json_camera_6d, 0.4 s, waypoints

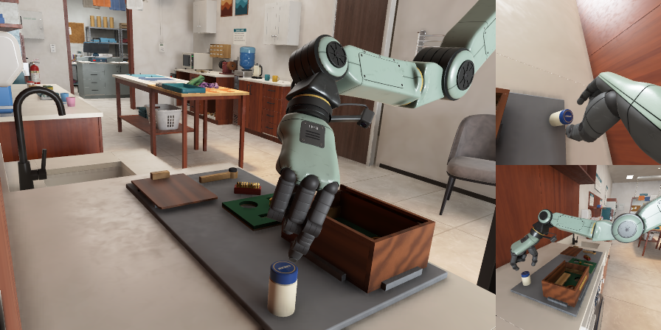R 63 98 540, -27 92 27, 0 29 -96, 35, tips 20 18 149, 20 93 150, 8 53 90, -14 48 80. Base. Camera 371, 4 -96 -28
{"arm": {"position": [0.063, 0.098, 0.540], "rotation": [0.962, 0.261, 0.079, 0.001, 0.285, -0.958], "gripper": 0.035, "thumb": [0.020, 0.018, 0.149], "index": [0.020, 0.093, 0.150], "middle": [0.008, 0.053, 0.090], "ring": [-0.014, 0.048, 0.080]}, "base": [0.000, 0.000, 0.000]}

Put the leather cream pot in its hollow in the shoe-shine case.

{"arm": {"position": [0.055, 0.115, 0.539], "rotation": [0.953, 0.289, 0.086, 0.000, 0.284, -0.959], "gripper": 0.036, "thumb": [0.020, 0.019, 0.149], "index": [0.020, 0.093, 0.150], "middle": [0.008, 0.053, 0.090], "ring": [-0.014, 0.048, 0.080]}, "base": [0.000, 0.000, 0.000]}
